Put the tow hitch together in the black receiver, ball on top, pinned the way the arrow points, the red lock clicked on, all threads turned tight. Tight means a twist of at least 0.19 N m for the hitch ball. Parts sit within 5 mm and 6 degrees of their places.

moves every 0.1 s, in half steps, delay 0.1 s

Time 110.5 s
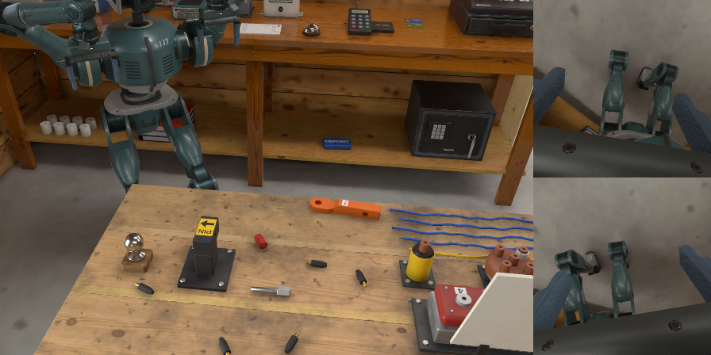C536 R376660584499600500410499456110e312623618 L464652640499600500411499455110e487616709

hold
B503502501
B510506502
B519511505
B529517508
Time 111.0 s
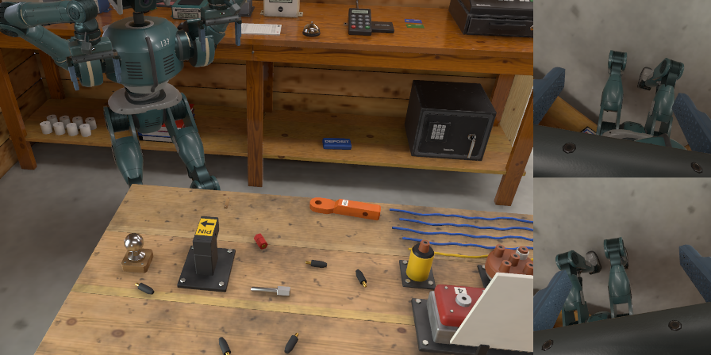C536 R378660583500600499410500456110e313623617 L467652639499600500411499455110e489616708

B538523510
B546528512
B552531513
B556533514
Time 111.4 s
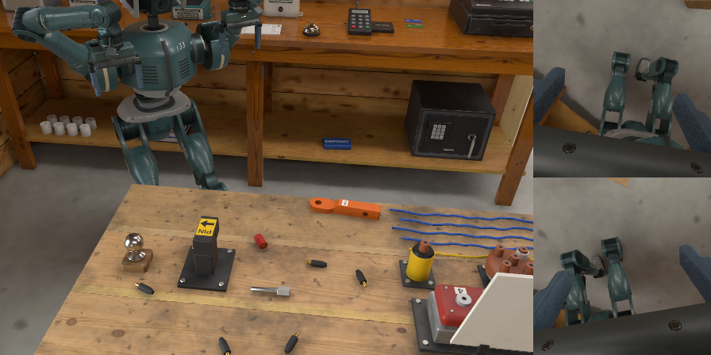C536 R399660573500600500412499453110e330623606 L485652631499600500412499452110e503616702

B558535515
B559536516
B558535516
B556533514
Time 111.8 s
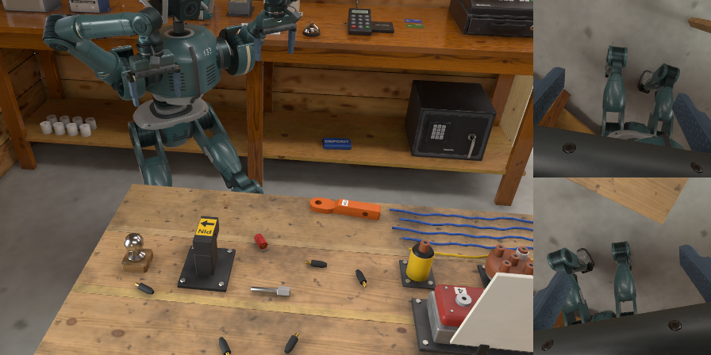C536 R429660558499600500414499449110e358623588 L513652621499600500414499448110e527616692

B551531513
B545527512
B538523510
B530518508
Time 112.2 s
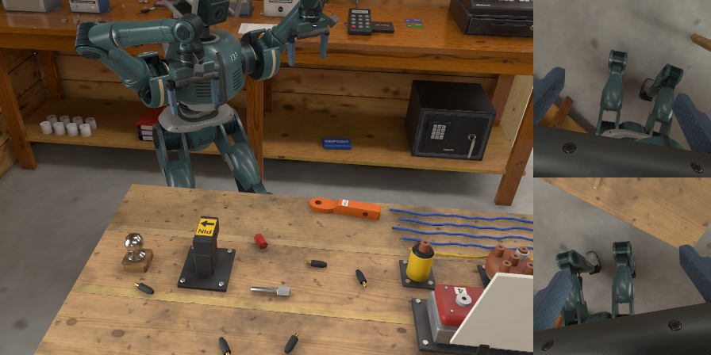C536 R455660547499600500416499446110e385623574 L536652613499600500417499445110e549616684

B521512505
B511506503
B505503498
B508505489
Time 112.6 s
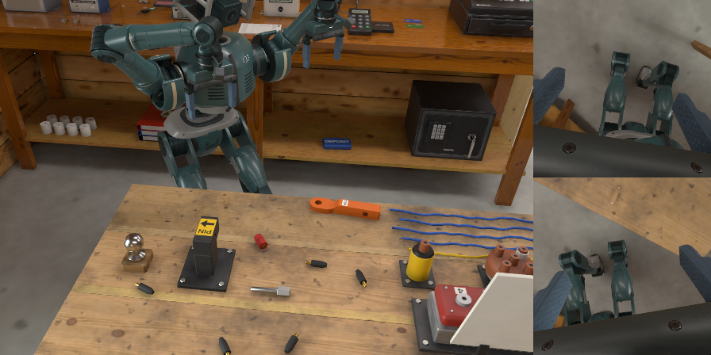C536 R465660543499600500416499445110e396623568 L545652610499600500417499444110e558616681

B517510477
B528515465
B537520454
B545524444
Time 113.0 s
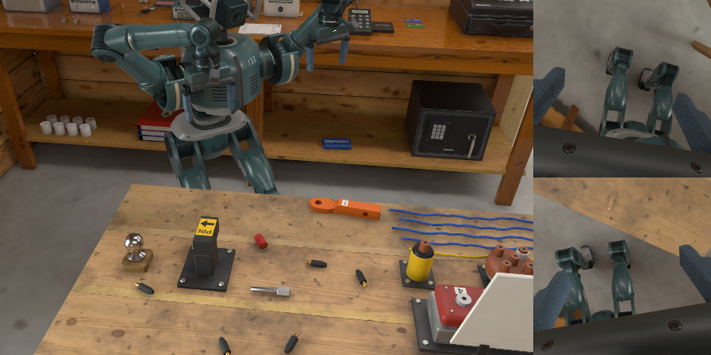C536 R463660538500600499413499452110e397623568 L549652599499600500413499450110e566616672

B551527437
B556528430
B560530425
B562531422
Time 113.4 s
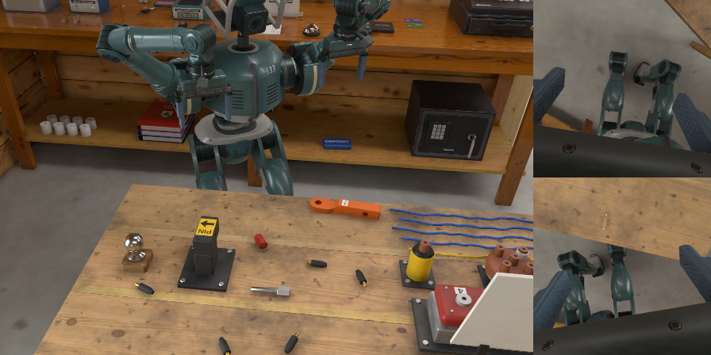C536 R461660526499600500405499469110e401623568 L556652570499600500405499468110e585616640

B563532421
B563531422
B561530425
B557529429
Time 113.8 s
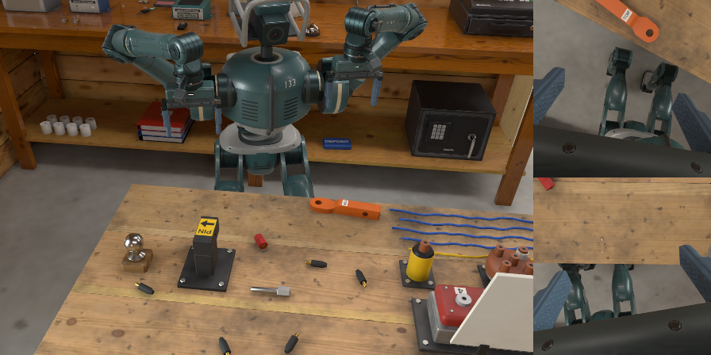C536 R454660513499600500400499491110e406623567 L557652533499600500401499490110e601616595

B552527434
B545523442
B538520452
B530516462
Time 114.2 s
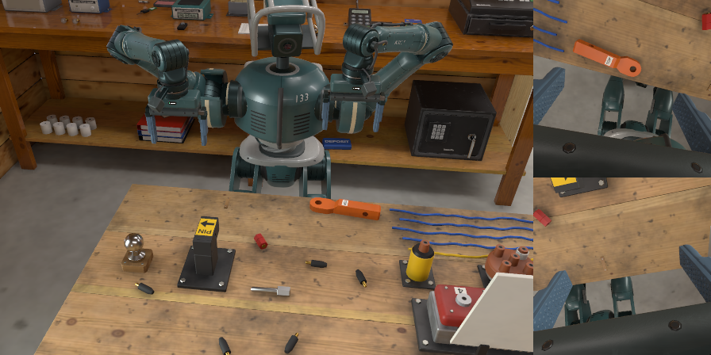C536 R447660503499600500400499510110e409623566 L552652504499600500400499508110e607616555

B521512473
B511506485
hold
hold
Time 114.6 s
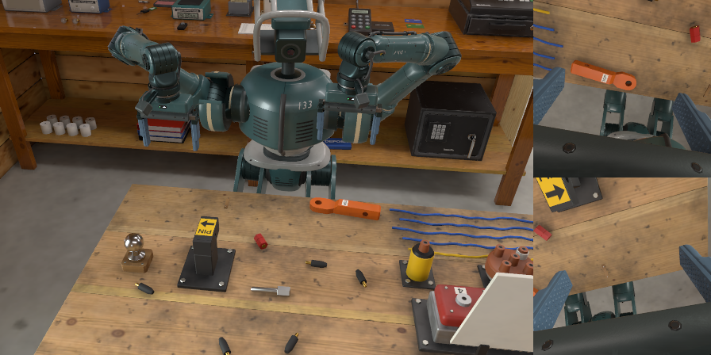C536 R444660500499600500401499517110e411623565 L548652494499600501401499515110e606616537

hold
hold
hold
hold
R518508504500492500500 L520500496e516514494
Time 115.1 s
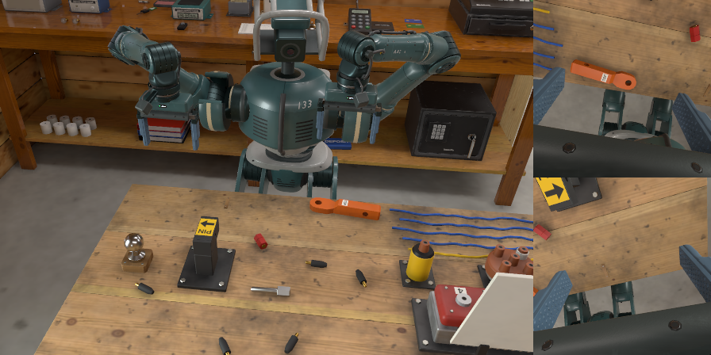C536 R444660500499600500401499516110e411623565 L548652495499600500401499515110e606616538

R540518510500484500460 L540500492e534526490
R566528515500476500460 L560500491
R584534519500468500460 L562500491
R596542523500462500465e524492476 L540500492
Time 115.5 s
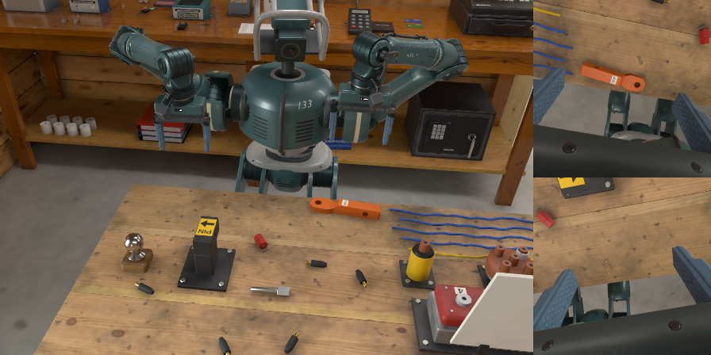C536 R453665502499600500400499504093e412622564 L557652493499600500401499515110e612620537

R602544525500460498500e532490474
R602544525500460498500e536490468
R602544525500460498500e540492462 L500500500
R604544525500460500500e548494456
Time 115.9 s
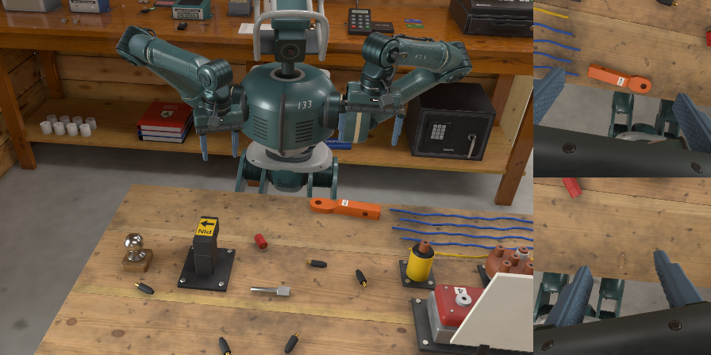C536 R474674507499600500403499475063e418620558 L560652493499600500401499515110e615622537

R604544525500460500500e554496455
R604544525500460498500e560498455
R602544525502460498500e564500455
R602544525502460498500e570504455
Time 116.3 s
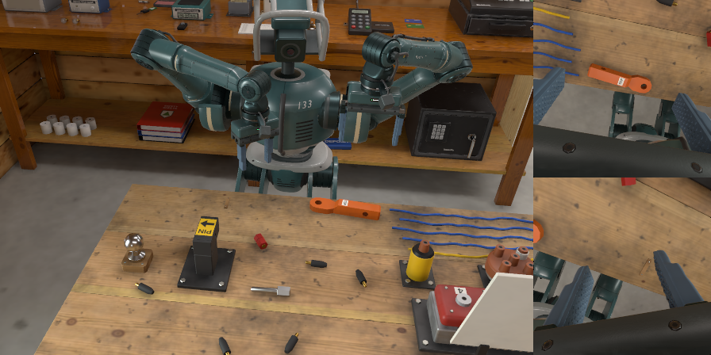C536 R496683512499600500415499448063e429619549 L560652493499600500401499515110e615622537

R604542525500460498500e576508455
R604542525500460498500e580512457
R602544525500460498500e586516461
R602544525500460498500e588520465 L500500500
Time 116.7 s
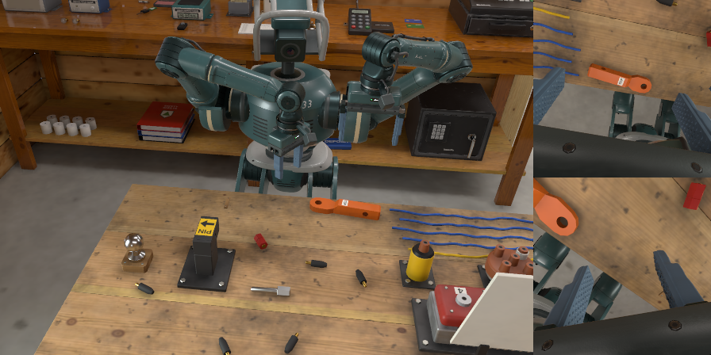C536 R518692517499600500434500425063e446621539 L560652493499600500401499515110e615622537

R602544525500460498500e592526469
R602544525500460498500e592534471
R600542525500462498500e586554465
R586536521500466498500e570568461
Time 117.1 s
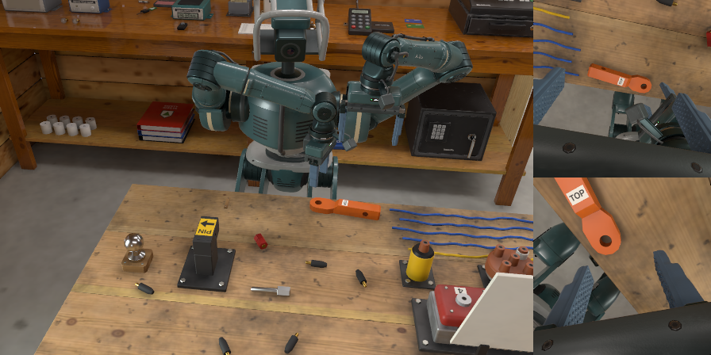C536 R539701522500600500458500409063e465626532 L560652493499600500401499515110e615622537

R566528515500474498500e556558473
R538516508500486498500e532530488
hold
hold
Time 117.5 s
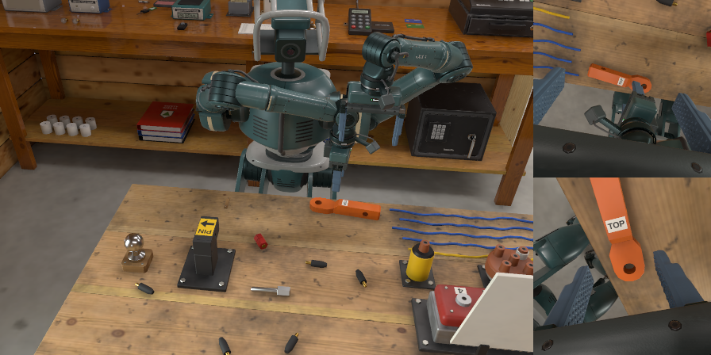C536 R551706525500600501473500404063e477637527 L561652493499600500401499515110e615622537

R500500498500500500500
R500500500
R502504500
R508526498498500500500
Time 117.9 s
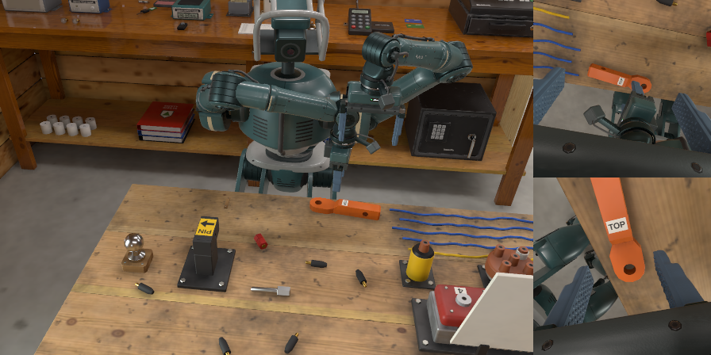C536 R551707525500600500473500404063e478637527 L560652493499600500401499515110e615622537

R516550494498498500500e518544480
R520566494e522556478
R520568496500498500500e522558480
R514564498e516556482
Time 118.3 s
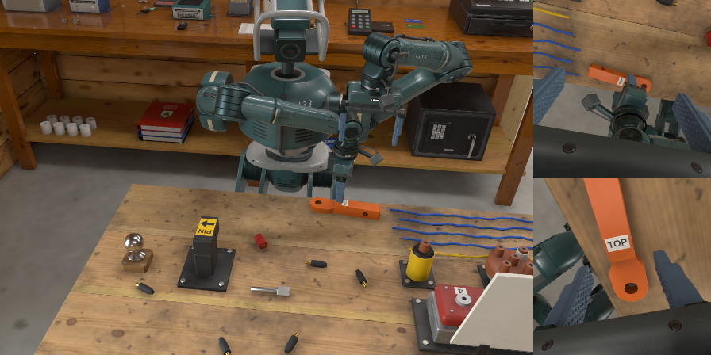C536 R554717524500600500474500403063e481644524 L560652492499600500401499515110e615622537

R506556498500500500460
R502550498
R502540500e502528492
R500524500e496524492
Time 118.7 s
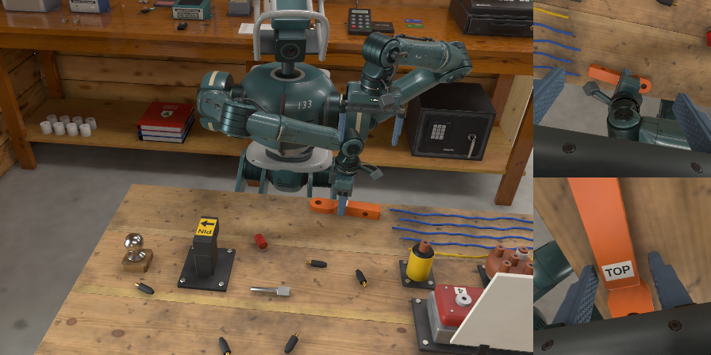C536 R556729524499600500474500403047e484653521 L560652493499600500401499515110e615622537

Re498512496
hold
hold
hold
hold
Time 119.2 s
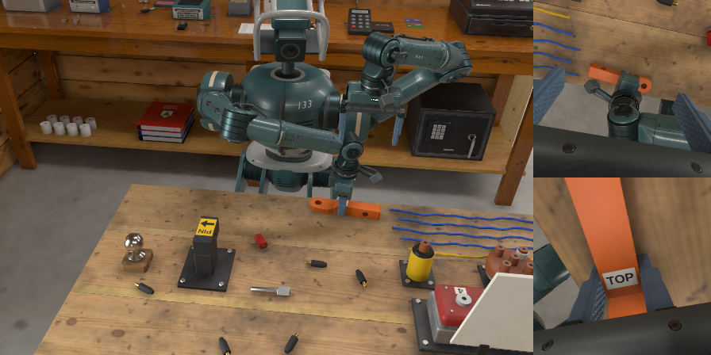C536 R556731524500600499475499403032e484656520 L560652493499600500401499515110e615622537

R498474498
R496448498
R486422496500506498500
R468410496498512498500
R444422493500520498500
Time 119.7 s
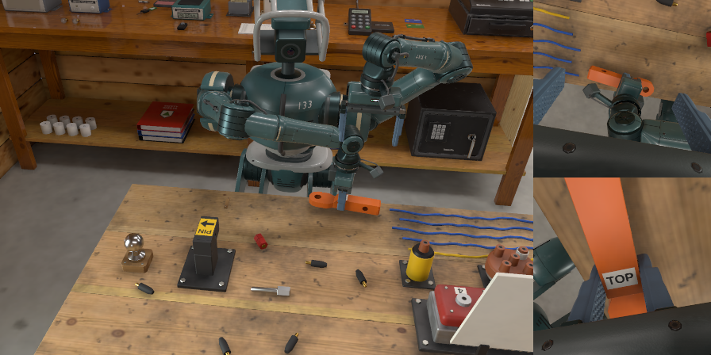C536 R554723524499600500473500404032e482653521 L561652492499600500401499515110e615622537

R426442491500526498500e422458501
R404458489500534500500e404462503
R392462489500538500500e392466509
R386464489500540500500e386470517
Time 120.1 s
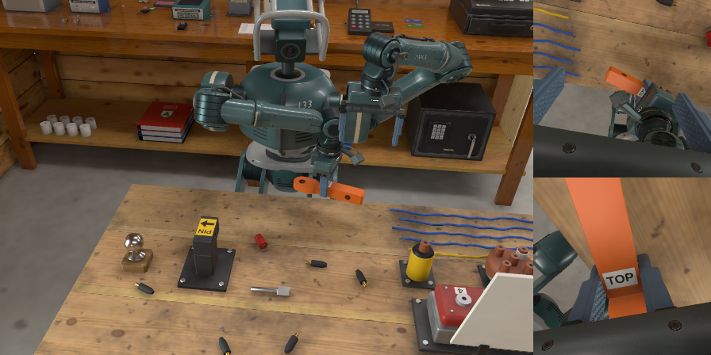C536 R540711522500600500456500410032e466645521 L561652492499600500401499515110e615622537

R384464489500542500500e384474527
R384464487500542500500e384476535
R384464487498542500500e386482543
R384462487498542500500e389486553
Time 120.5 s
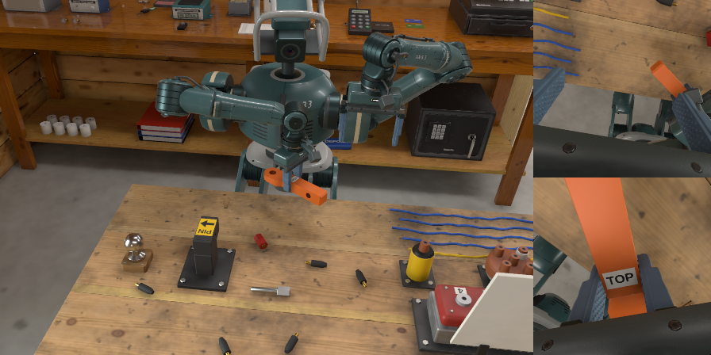C536 R515706520500600500431500427032e442640525 L560652492499600500401499515110e615622537

R384464489500540500500e393492561
R384464487500540500500e397498567
R384464487498542500500e403504571
R384462487498542500500e411508575
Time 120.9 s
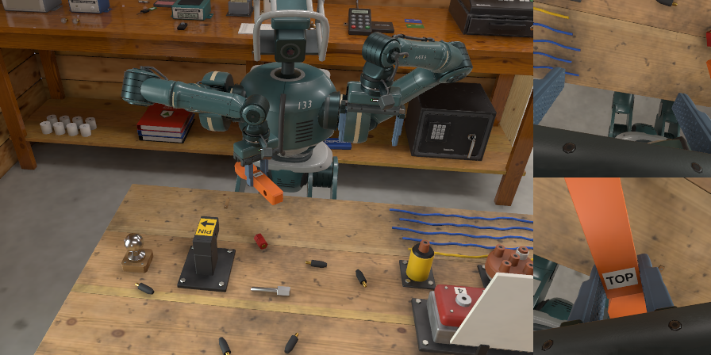C536 R491700518500600501413500450032e419639537 L560652492499600500401499515110e615622537

R382462487498542500500e419514579
R384462487498542500500e429518579
R384462487498542500500e439520575
R384460487498542500500e447522571
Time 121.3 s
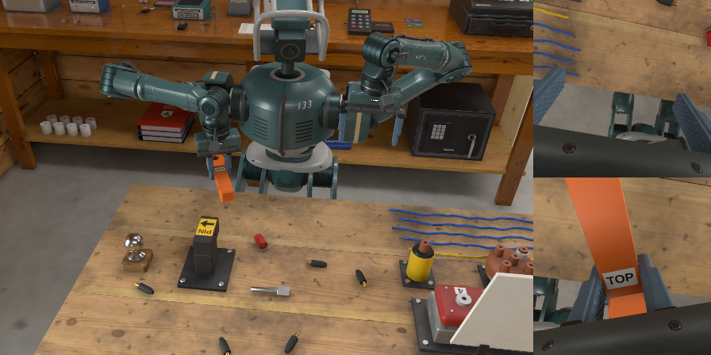C536 R467694516501600500402501479032e402642553 L560652492499600500401499515110e615622537

R386462487498540500500e457522566
R402468487498534502500e469520552
R424472491500526502500e480514536
R458480494500516502500e490506520
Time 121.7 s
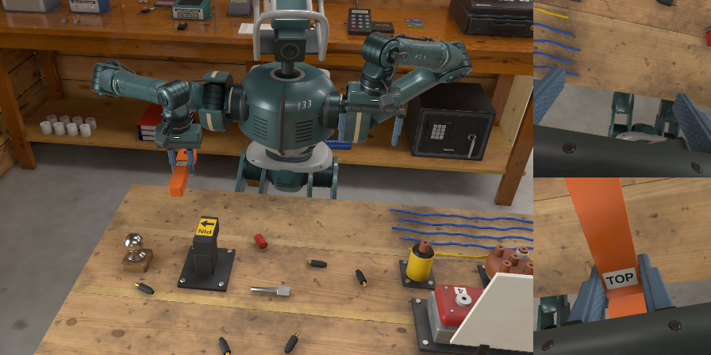C536 R444688514501600500400501507032e393647566 L560652492499600500401499515110e615622537

R486486496498506500500e498498508
Re500496502
hold
hold
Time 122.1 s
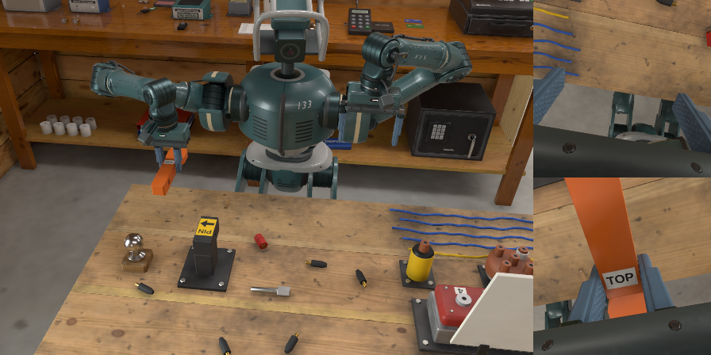C536 R439687513501600500401501514032e391648568 L560652492499600500401499515110e615622537

R520504500
R542520500498500502500
R558534503498498502500
R564538503
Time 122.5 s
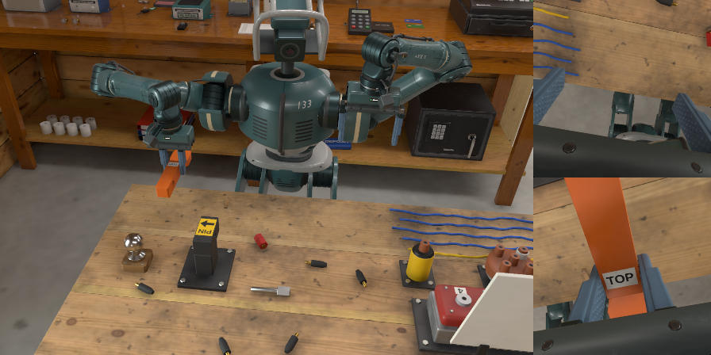C536 R443690513500600500401500514032e392648566 L560652492499600500401499515110e615622537

R568540503e524488460
R568540501e530486456
R568540501e532488452
R564538501500498502500e535490450
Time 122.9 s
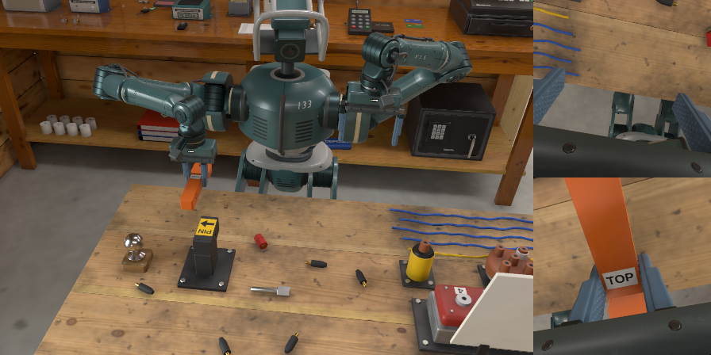C536 R457700513500600500401500513032e397646558 L560652492499600500401499515110e615622537

R554530501e532492456
R540520498e524496468
R524508488e518498478
R512502480e514498484
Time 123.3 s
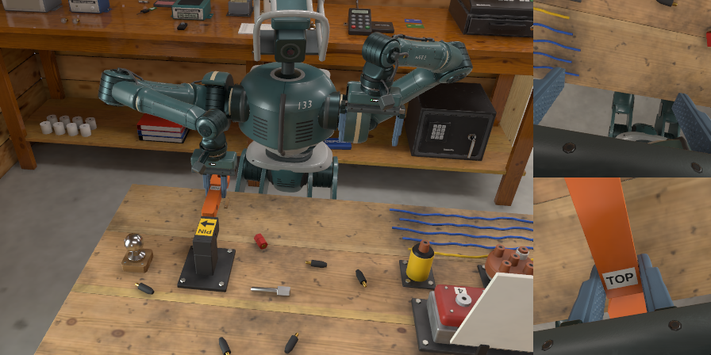C536 R467707513499600500401499512032e403645548 L560652492499600500401499515110e615622537

R502496476e508498490
R498492480e506498494
R498490482e504498496
R498492484e506498496
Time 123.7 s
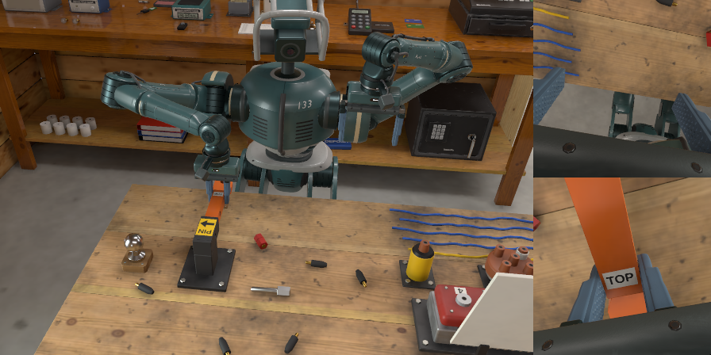C536 R469709509499600500401499512032e405646545 L560652492499600500401499515110e615622537

R498492486e502498498
Re502498500
hold
hold
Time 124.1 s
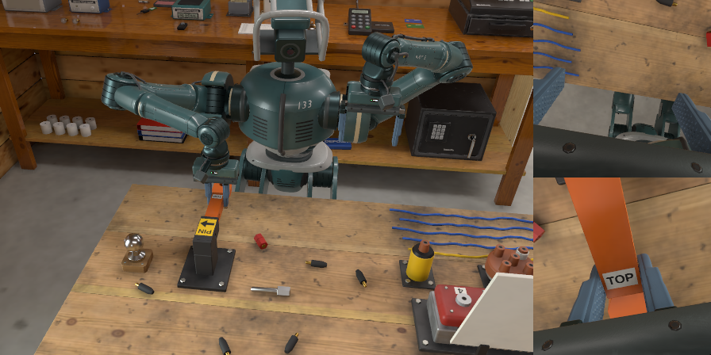C536 R469709506499600500401499512032e406646545 L560652492499600500401499515110e615622537

hold
hold
hold
R502492502
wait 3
R498492484
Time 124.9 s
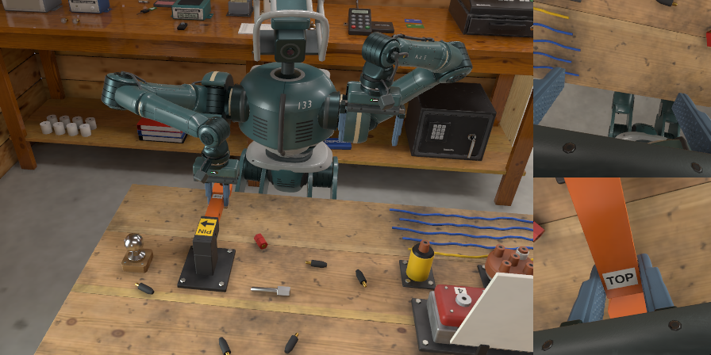C536 R469709506499600500401499512032e406646545 L560652492499600500401499515110e615622537

R496492466
R495492450
R495492446
R495492446e516500482
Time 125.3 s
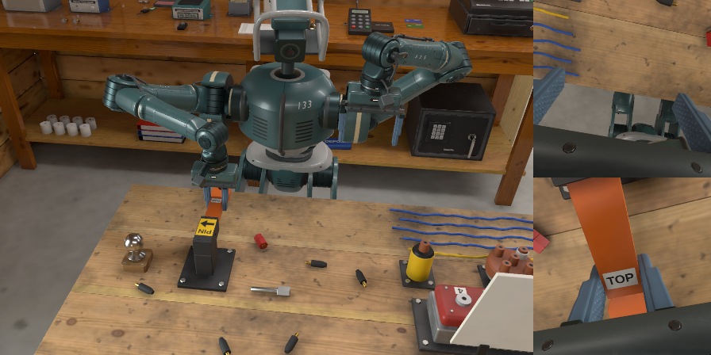C536 R468709500499600500401499512032e408647542 L560652492499600500401499515110e615622537

R495492448e518500482
R496492460e514500486
R496492472498500500500e510500490
R498492480e508498494
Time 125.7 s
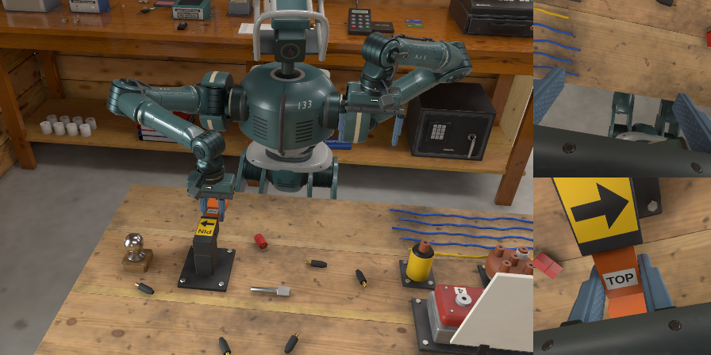C536 R467709490499600500401499512032e411648539 L560652492499600500401499515110e615622537

R498492484e508498494
R500492490e504498498
Re502500498
hold
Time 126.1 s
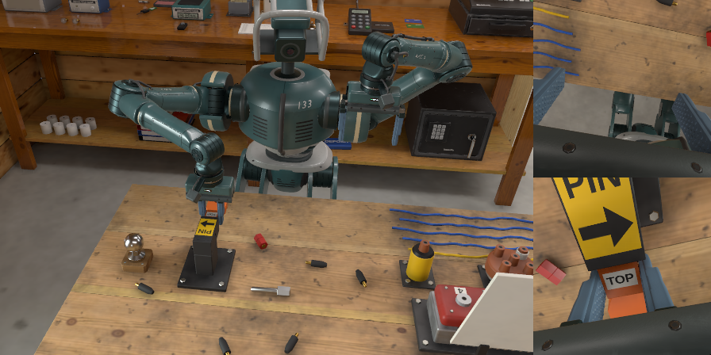C536 R466709488499600501401499512032e412648537 L560652493499600500401499515110e615622537

hold
R500500494498500500526 L492516486496512500500
R500498496 L482534472492524502460
R500496498 L472558454488540504460
